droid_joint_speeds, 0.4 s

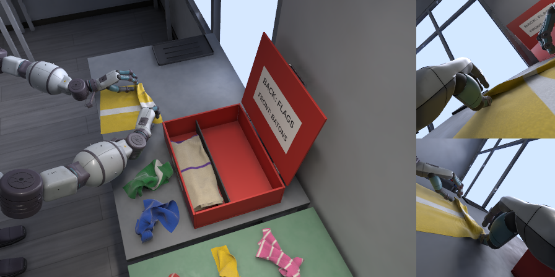R joints 105 29 -102 63 17 20 63, 957 -6 32, 35 51 -79, 44 65 62, 23, tips 22 37 153, 30 80 155, 6 80 154. L joints 66 43 -58 91 -49 -41 105, 918 247 34, 83 1 -56, -56 0 -83, 25, tips 21 -36 153, 30 -81 155, 6 -82 154. Torso joints 406. Base. Camera 847 -1112 1254, 20 59 -78, 95 -32 0

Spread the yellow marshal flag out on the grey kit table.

[-0.28, 0.33, 0.52, 0.64, 0.04, -0.64, -0.32, 0.75, 0.000, -0.004, 0.000, 0.000, 0.000, 0.000, 0.000, 0.000, 0.000, 0.05, 0.14, -0.02, 0.23, 0.28, -0.07, -0.21, 0.76, 0.000, 0.000, 0.000, 0.000, 0.000, 0.000, 0.000, 0.000, 0.000, 0.001, 0.001, 0.000, -0.001]
